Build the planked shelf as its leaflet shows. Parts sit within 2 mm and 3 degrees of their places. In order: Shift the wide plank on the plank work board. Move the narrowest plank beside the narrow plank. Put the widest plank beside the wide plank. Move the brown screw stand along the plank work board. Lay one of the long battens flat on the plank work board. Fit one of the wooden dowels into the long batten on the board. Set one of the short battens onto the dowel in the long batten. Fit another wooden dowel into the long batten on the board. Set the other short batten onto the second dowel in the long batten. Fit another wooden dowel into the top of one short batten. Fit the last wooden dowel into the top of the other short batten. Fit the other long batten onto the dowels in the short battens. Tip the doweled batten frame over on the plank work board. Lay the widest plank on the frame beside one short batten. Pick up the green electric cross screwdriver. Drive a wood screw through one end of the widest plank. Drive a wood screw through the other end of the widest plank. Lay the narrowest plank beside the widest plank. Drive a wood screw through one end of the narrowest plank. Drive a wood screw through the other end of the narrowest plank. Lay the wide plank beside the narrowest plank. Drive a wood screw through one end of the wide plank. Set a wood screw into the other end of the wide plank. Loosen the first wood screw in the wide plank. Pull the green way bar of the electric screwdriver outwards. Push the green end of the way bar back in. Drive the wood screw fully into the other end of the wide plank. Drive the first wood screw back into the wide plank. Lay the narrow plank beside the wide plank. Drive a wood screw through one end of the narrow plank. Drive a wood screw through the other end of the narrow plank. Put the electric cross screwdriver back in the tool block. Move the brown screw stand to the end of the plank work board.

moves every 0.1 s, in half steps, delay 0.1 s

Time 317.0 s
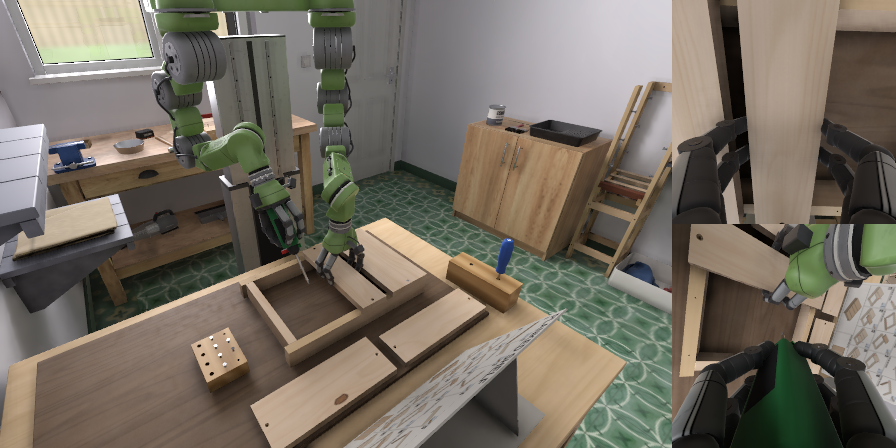C532 R471618428537588468570452447019t520483644i518518646m482516645r482483645e394585498 L503656440500600501418501442070t519544646i518457646m482457646r482544646e499586516

hold
L501498502
hold
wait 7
R499498503 Lt500476496i500537491m500537491r500463492
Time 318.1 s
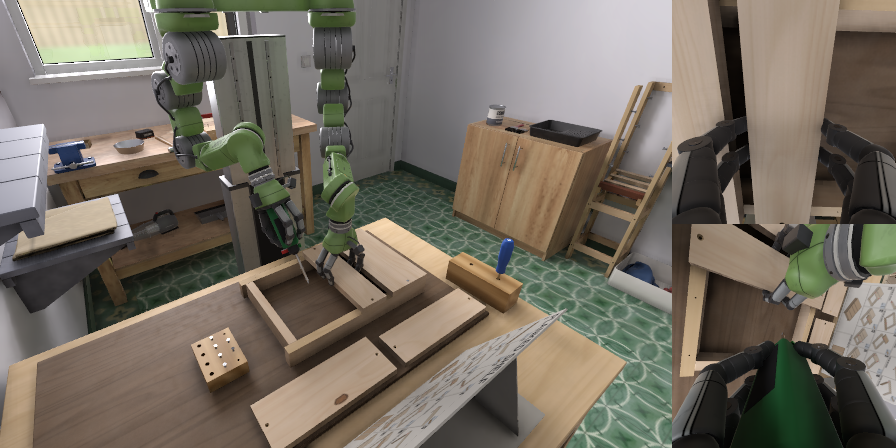C532 R471618428537588468570452447019t520483644i518518646m482516645r482483645e394585498 L503656440500600501418501442071t519544646i518457646m482457646r482544646e499586516

Lt500501500i500500501m500500501r500500501
Li500499500m500499500r500501500
L499500503t500501500i500499500m500499500r500501500
Lt500501500i500499500m500499500r500501500
Lt500502500i500499500m500499500r500501500
Lt500504500i500495500m500495500r500504500
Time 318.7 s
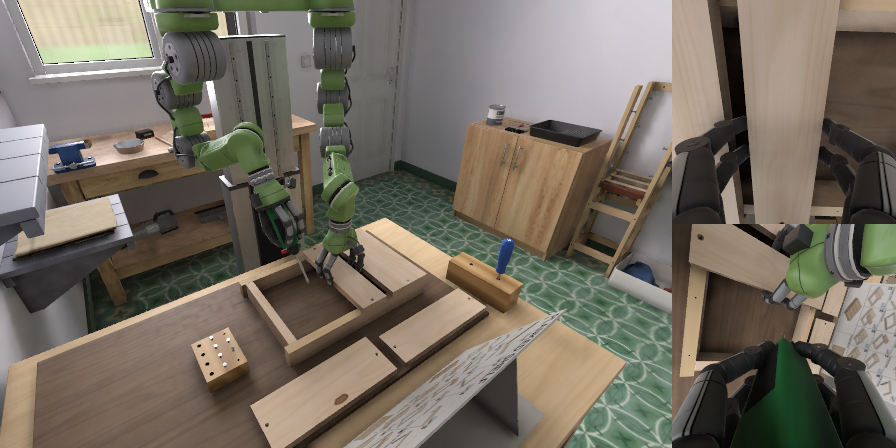C532 R471618428537588468570452447019t520483644i518518646m482516645r482483645e394585498 L503656440500600501418501442077t519547646i518454647m482454647r482547647e499586516

Li500496500m500496500
Lt500502500r500502500
hold
Lt500499500
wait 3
L498498501502500496500
L497496499507500492500
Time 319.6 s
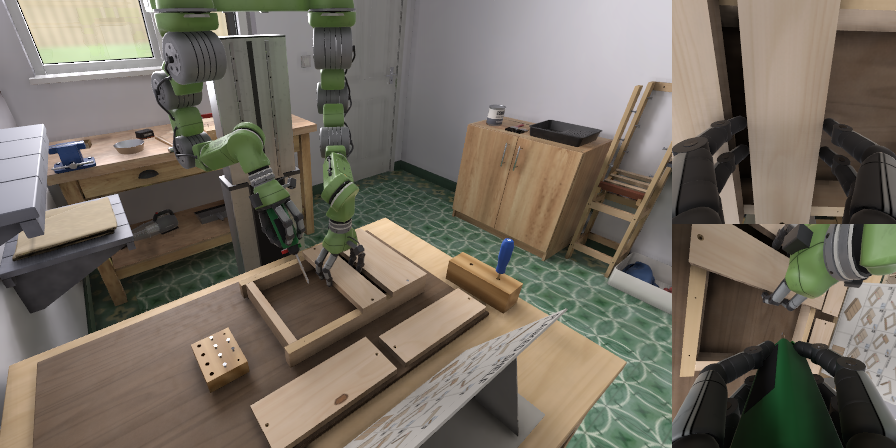C532 R471618428537588468570452447019t520483644i518518646m482516645r482483645e394585498 L503656440500600501418501442083t519549646i518450647m482450647r482550647e499586516

L497494499507500489500
L496494500507500489500
L497494499507500489500
L497494499507500489500
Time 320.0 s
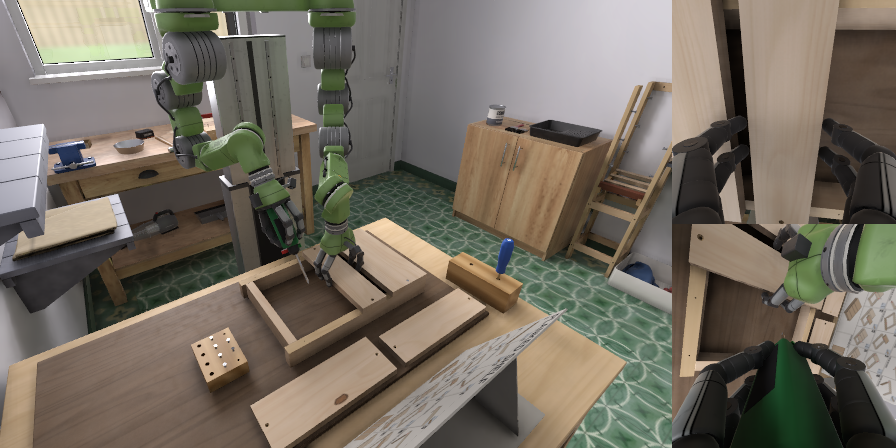C532 R471618428537588468570452447019t520483644i518518646m482516645r482483645e394585498 L503655440507600506419509442083t519549646i518450647m482450647r482550647e499585513

L498492501509500488500
L499492503507500489500
L502494503506500490500
L507498508505500493500
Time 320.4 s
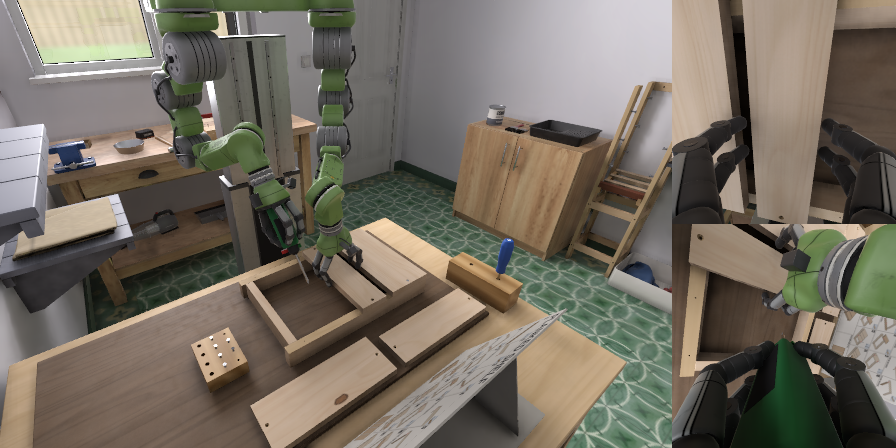C532 R471618428537588468570452447019t520483644i518518646m482516645r482483645e394585498 L503654440515598511420519443083t519549646i518450647m482450647r482550647e498583509

L512498514
L516498516
L514500513
hold
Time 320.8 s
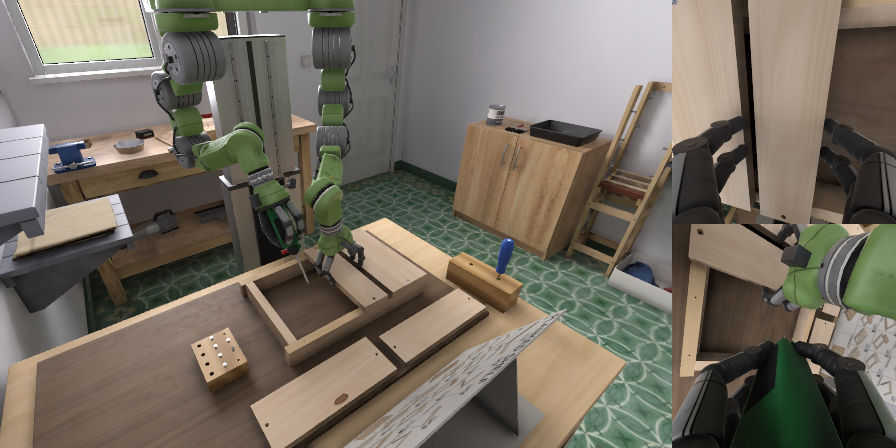C532 R471619428537588469570452447019t520483644i518518646m482516645r482483645e394585498 L505654442518597514420523444084t519550646i518450647m482450647r482550647e498583510

hold
hold
hold
L498498501
R500496491502498503500 L495486499t500502500i500498500m500498500r500501500
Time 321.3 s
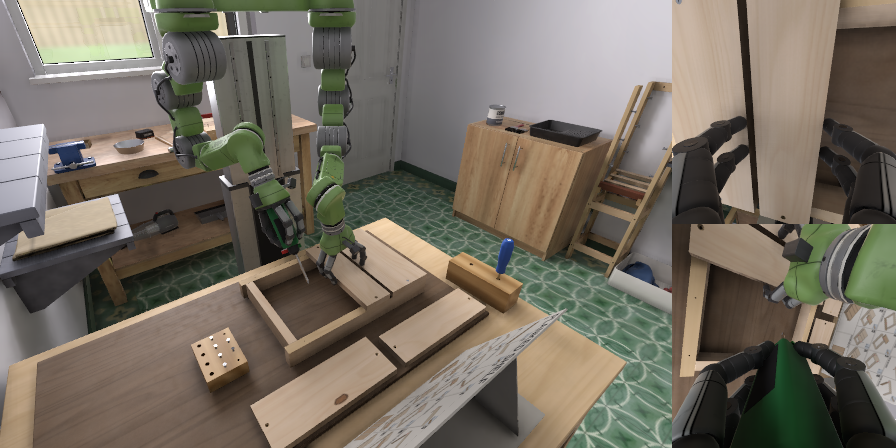C532 R471618428537588469570452447019t520483644i518518646m482516645r482483645e394585498 L506654442518597514420523444083t519550646i518450647m482450647r482550647e498583510

R500496472503496510500 L487466494
R499494445507492521500e575518446 L496452498490498503500
R500488419514484533500 L516450512473496509500
R499482402518480543500 L540456535457492513500
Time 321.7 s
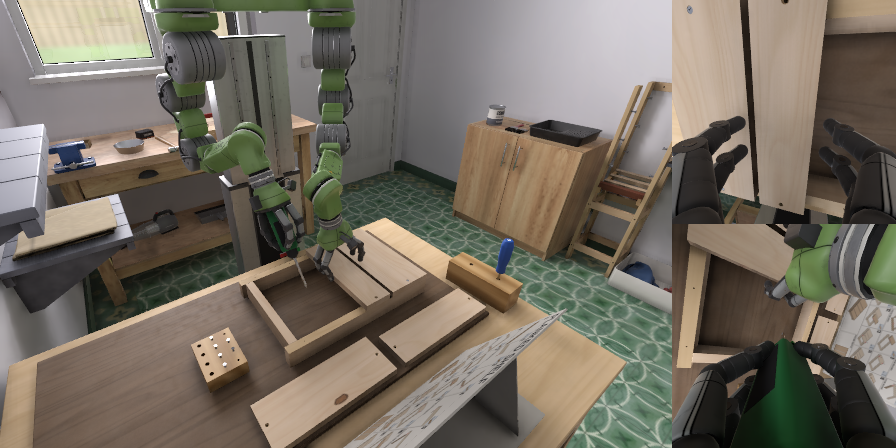C532 R471619422531591472575458448019t520483644i518518646m482516645r482483645e402587493 L505648441517598511420521443087t519551646i518449647m482449647r482551647e498582511

R498478395519478549500 L556464562447490516500
R492478397516480548500 L557468580442490515500e480512679
R480482396516484544500 L547472586443490509500e457510674
R461492400513492534500e556446404 L532476576452490504500e442504644
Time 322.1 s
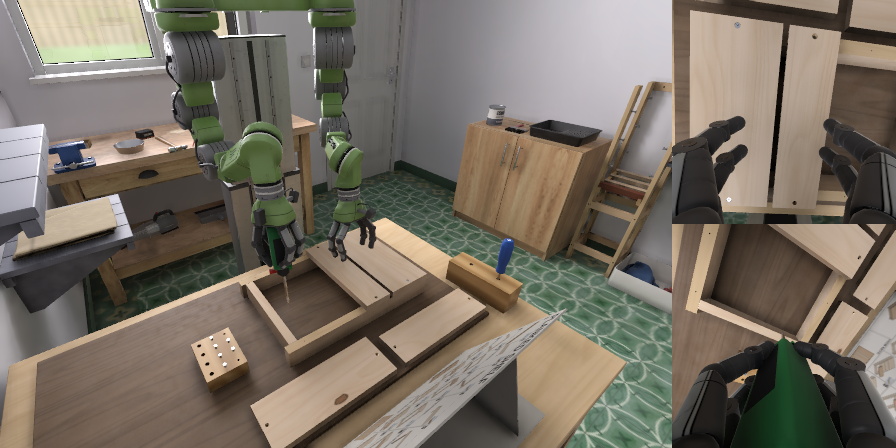C532 R469616401504599488590491457019t520484644i518518646m482516645r482483645e424581467 L514640450507597478424491436087t519551646i518449647m482449647r482551647e497584540

R443504408511502519500 L520480563464492502500
R423518426506512503500 L510486542477494499500
R412530451503520489500 L503494521
R411532473499522482500 L499498507497500499500
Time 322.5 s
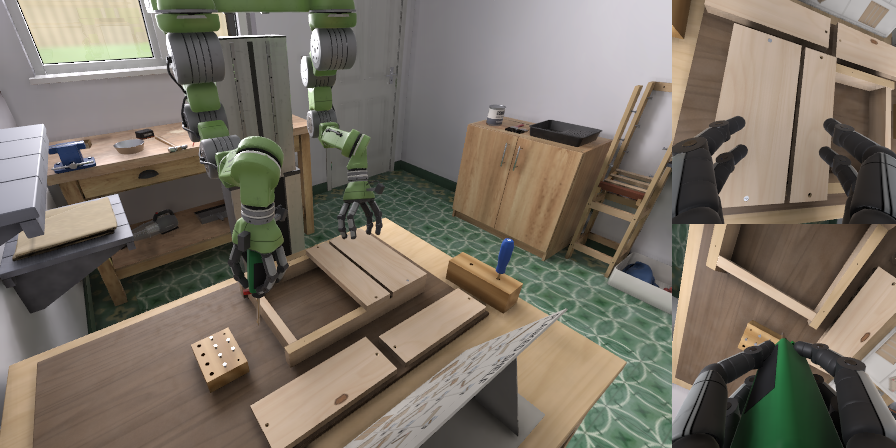C532 R459617383489599497590509458019t520484644i518518646m482517645r482483645e431574451 L519636462506588453428472437087t519551646i518449647m482449647r482551647e486582563

R422528489497520483500
R444522499498514488500 L500500504e499514503
R469522502499508494500e487508510 Le500514500
R486522503
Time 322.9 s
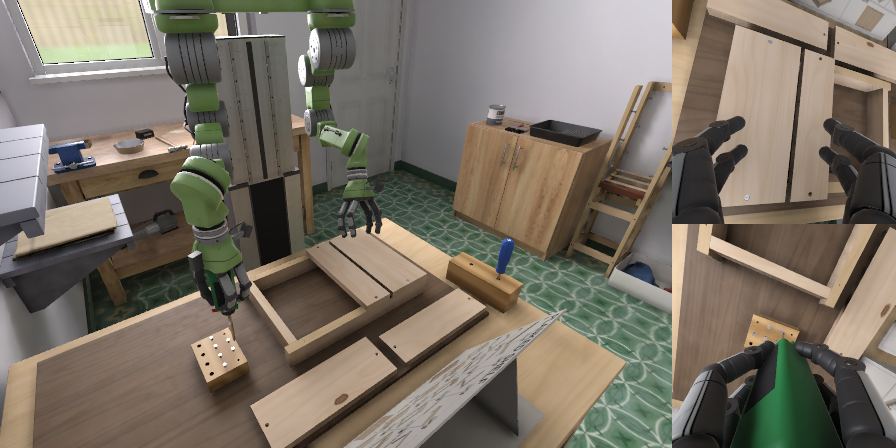C532 R443623379500600498584499446019t520484644i518518646m482516645r482483645e424578452 L519636463507588452428471437087t519551646i518449647m482449647r482551647e485582564

R497512502500500500500
hold
hold
hold
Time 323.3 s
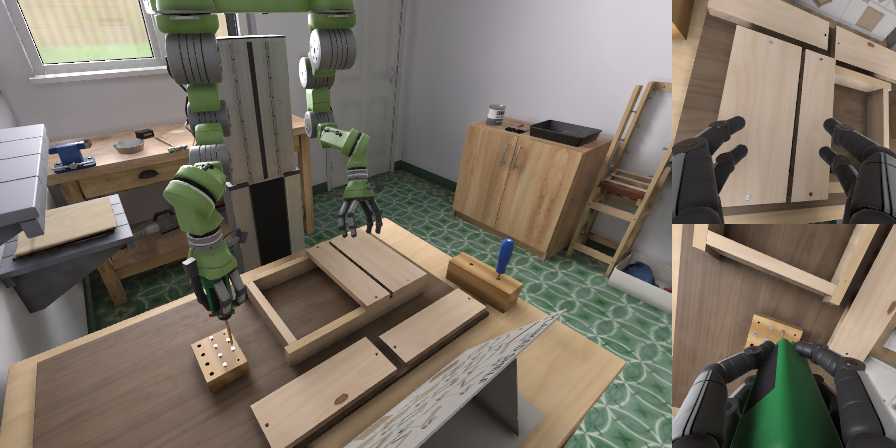C532 R442626379501600498584498445019t520484644i518518646m482516645r482483645e423579453 L519636463507588453428471437087t519551646i518449647m482449647r482551647e486584564

R499502503e499492503 Le501486502
R499508503e499494503
R499510503e499502503 Le500490500
R499512503500498500500
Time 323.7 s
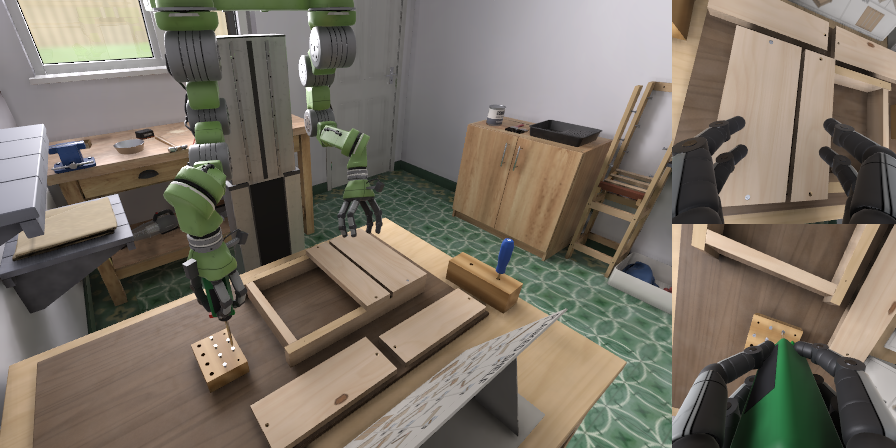C532 R442627379501600498584498445019t520484644i518518646m482516645r482483645e423578453 L519635463507588453428472437087t519551646i518449647m482449647r482551647e486582564

R498506501500486500500
R499508503500474500500
R499508503500468500500
R499506503500468500500
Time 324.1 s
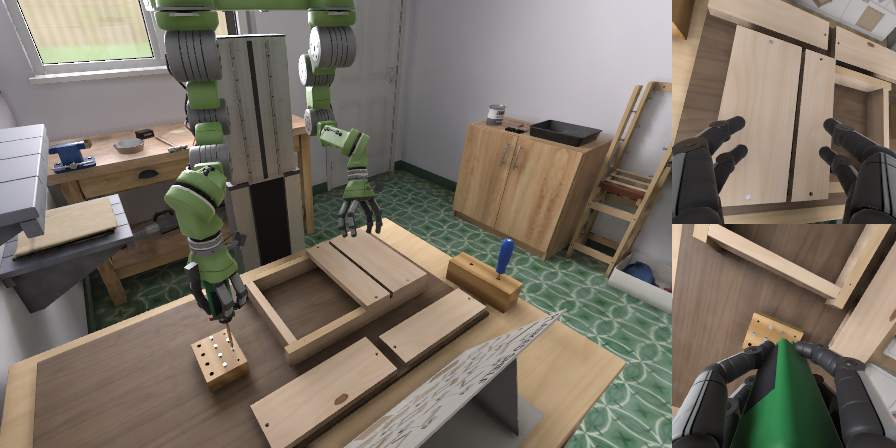C532 R442629379501600498588498453019t520484644i518518646m482517645r482483645e423579453 L519636463507588452428471437087t519551646i518449647m482449647r482551647e486582564

R499504503500478500500
hold
hold
hold
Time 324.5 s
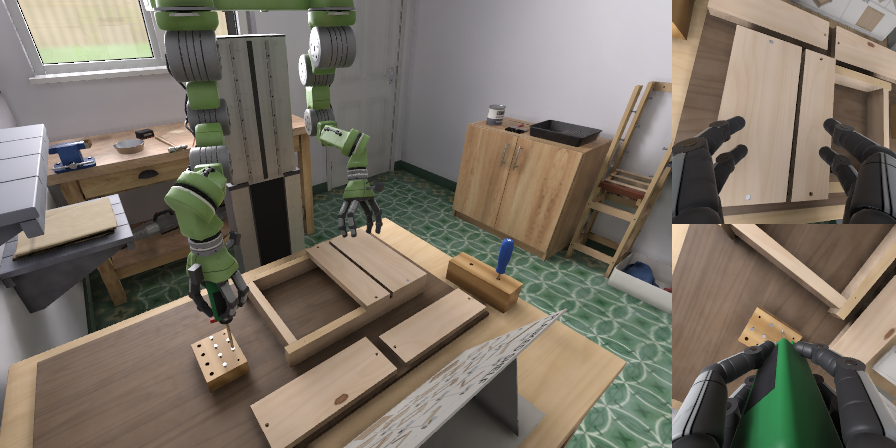C532 R442629379501600498594498467019t520484644i518518646m482516645r482483645e423580453 L519636463507588452428471437087t519551646i518449647m482449647r482551647e486582564

hold
hold
hold
hold
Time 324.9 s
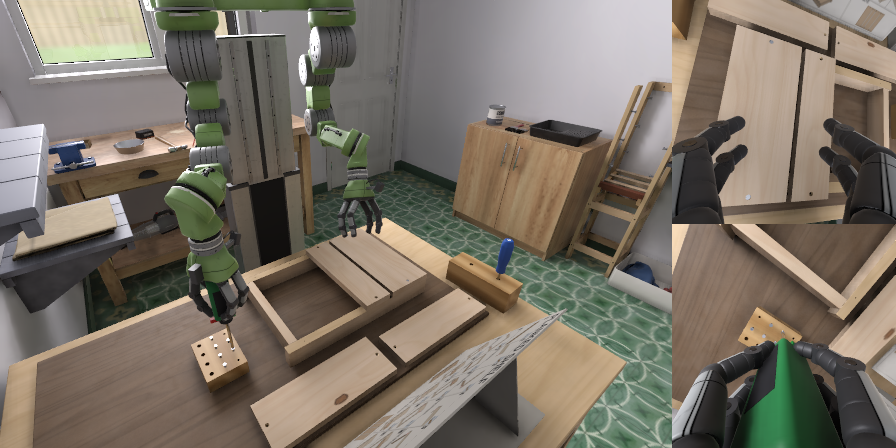C532 R442629379501600498594498467019t520484644i518518646m482516645r482483645e423580453 L519636463507588452428471437087t519551646i518449647m482449647r482551647e486582564

R499490503
R499474503
R498456501
R498452501
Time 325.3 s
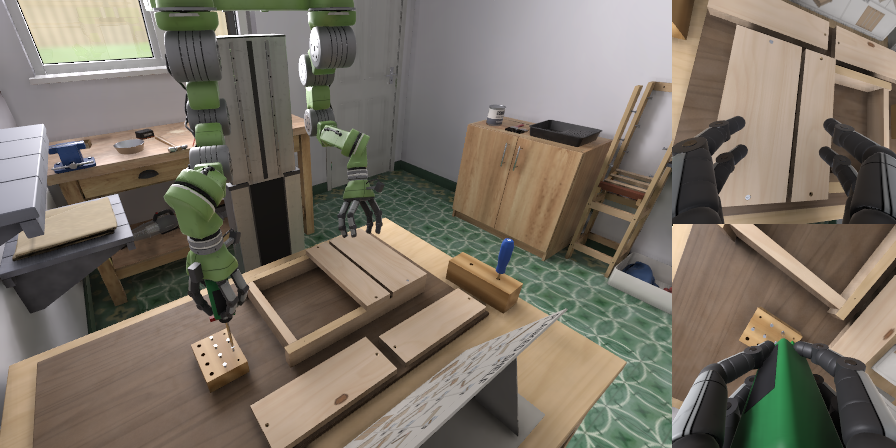C532 R442627379501600498594498467019t520484644i518518646m482516645r482483645e423579453 L519636463507588453428471437087t519551646i518449647m482449647r482551647e486582564

R499454503
R499462503
R499476503
hold
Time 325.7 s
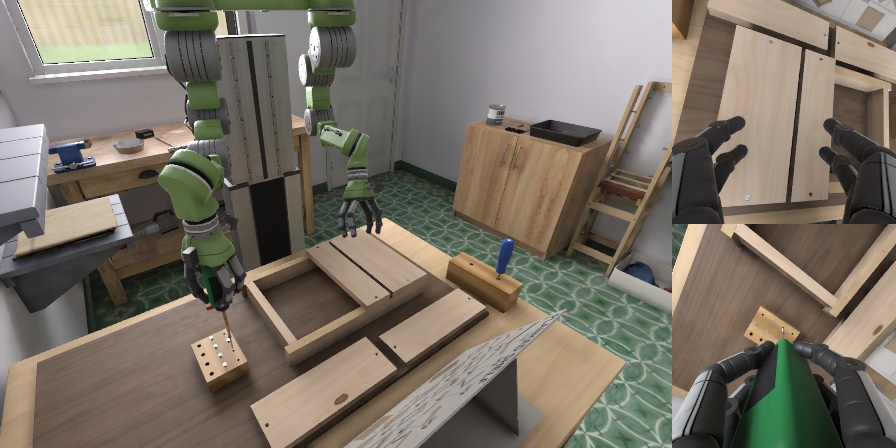C532 R442619379501600498594498467019t520484644i518518646m482516645r482483645e423575452 L519636463507588453428471437087t519551646i518449647m482449647r482551647e486582564

hold
hold
B500504500
B499514500
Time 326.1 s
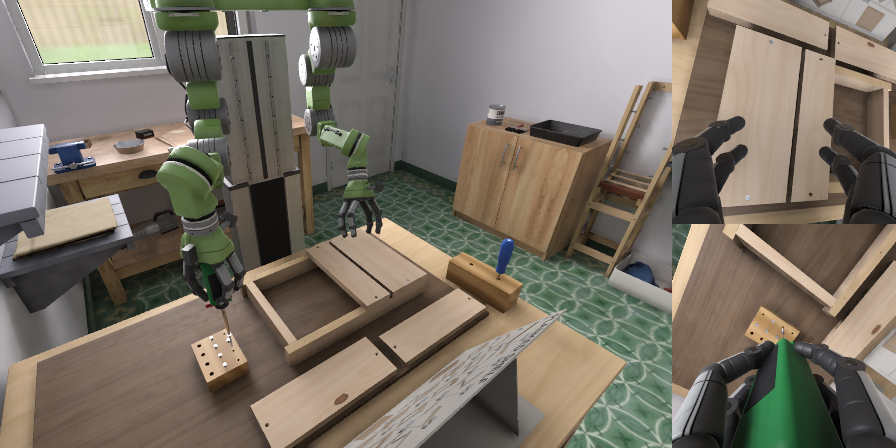C532 R442618379501600498594498467019t520484644i518518646m482516645r482483645e423574452 L519636463507588453428471437087t519551646i518449647m482449647r482551647e486582564

B499526500
B499529501
Rt497536477i501447456m501449457r501551459 B499521501
R506494506
